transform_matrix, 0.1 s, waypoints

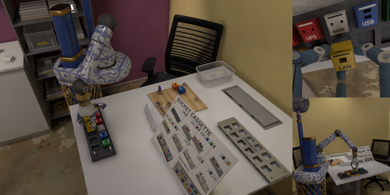R 123 -470 91, 1 0 -100, -20 -98 0, 43, tips 0 -29 146, 25 15 146, -26 15 146. Base. Camera 578 -1227 962, -15 75 -64, 98 18 -2
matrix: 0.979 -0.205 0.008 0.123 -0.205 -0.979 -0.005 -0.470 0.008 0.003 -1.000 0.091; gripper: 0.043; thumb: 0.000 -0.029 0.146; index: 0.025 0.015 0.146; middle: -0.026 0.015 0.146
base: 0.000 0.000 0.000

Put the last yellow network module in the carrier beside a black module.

matrix: 0.979 -0.206 0.007 0.122 -0.206 -0.978 -0.013 -0.473 0.010 0.012 -1.000 0.071; gripper: 0.028; thumb: 0.000 -0.017 0.142; index: 0.012 0.005 0.141; middle: -0.012 0.005 0.140
